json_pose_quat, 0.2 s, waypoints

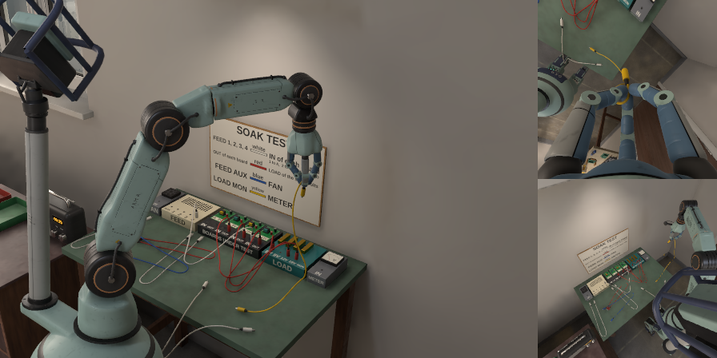R 411 -276 455, 7 -4 -100, 9 -99 4, 2, tips 0 -8 146, 10 5 148, -7 4 146. Base. Camera -752 -960 1131, 74 51 -45, 58 -81 3
{"arm": {"position": [0.411, -0.276, 0.455], "rotation": [0.020, 0.998, 0.047, 0.032], "gripper": 0.002, "thumb": [0.000, -0.008, 0.146], "index": [0.010, 0.005, 0.148], "middle": [-0.007, 0.004, 0.146]}, "base": [0.000, 0.000, 0.000]}

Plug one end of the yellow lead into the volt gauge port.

{"arm": {"position": [0.424, -0.289, 0.406], "rotation": [0.008, 0.998, 0.059, 0.010], "gripper": 0.000, "thumb": [0.000, -0.006, 0.146], "index": [0.006, 0.004, 0.146], "middle": [-0.005, 0.003, 0.145]}}
